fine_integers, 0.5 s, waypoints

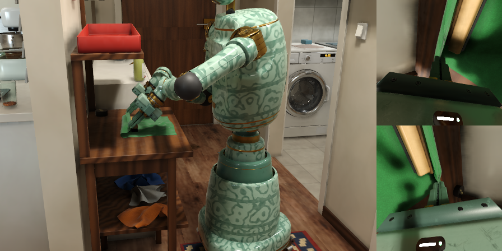R 519 -99 827, 71 1 -70, 70 -1 71, 2. L 519 106 827, 71 0 -70, -70 -1 -71, 2. Base. Camera 567 1635 1324, -17 -93 -31, -98 18 0
51853,-9855,82737,17637,17607,7485,228,51921,10556,82718,-17673,17521,-7390,205,0,0,0

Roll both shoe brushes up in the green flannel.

50954,-9898,82421,17167,17168,7979,0,51115,10586,82271,-17192,17061,-7831,0,-6,-1,0
